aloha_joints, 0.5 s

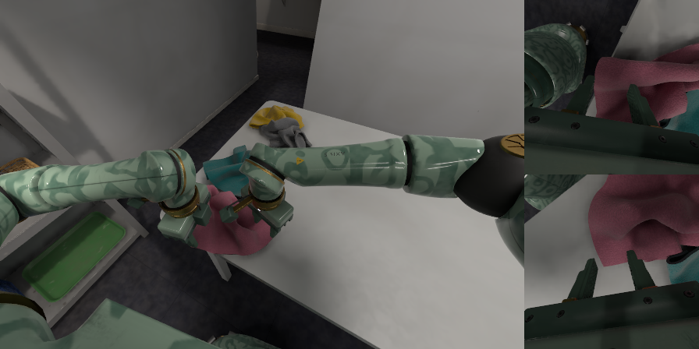R joints 99 -4 -107 90 -119 88 -83, 406 86 45, 0 -1 -100, 45 89 -1, 44. L joints 51 59 -57 141 107 -124 29, 337 230 59, 0 0 -100, 100 5 0, 49. Torso joints 235. Base. Head 18 50. Camera 185 24 514, 61 20 -77, 31 -95 0
[0.894, 1.023, -1.001, 2.461, 1.874, -2.173, 0.503, 0.44, 1.735, -0.077, -1.863, 1.579, -2.076, 1.536, -1.452, 0.40, 0.235, 0.000, 0.000, 0.000, 0.314, 0.873]

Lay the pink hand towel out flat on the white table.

[0.804, 1.010, -1.013, 2.435, 1.742, -2.128, 0.449, 0.44, 1.701, -0.089, -1.888, 1.552, -2.092, 1.508, -1.455, 0.40, 0.235, 0.000, 0.000, 0.000, 0.312, 0.873]
